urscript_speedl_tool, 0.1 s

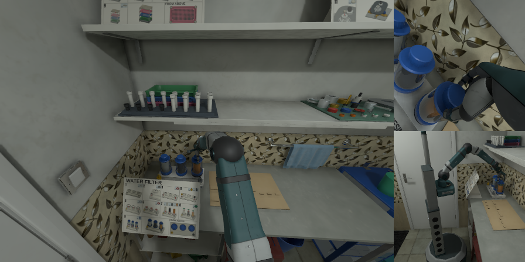R 1 643 727, 0 100 0, -18 0 98, 40, tips 15 9 124, 15 85 126, 6 44 75. Base. Camera 847, 0 50 86, 100 0 0

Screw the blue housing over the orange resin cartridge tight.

speedl(in_tool([0.000, 0.000, 0.000, 0.00, 0.00, 0.00]), a=5)
rq_move(163)
set_thumb([0.000, 0.020, 0.000])
set_index([0.000, -0.030, 0.000])
set_middle([0.000, 0.000, 0.000])
set_base([0.000, 0.000, 0.00])
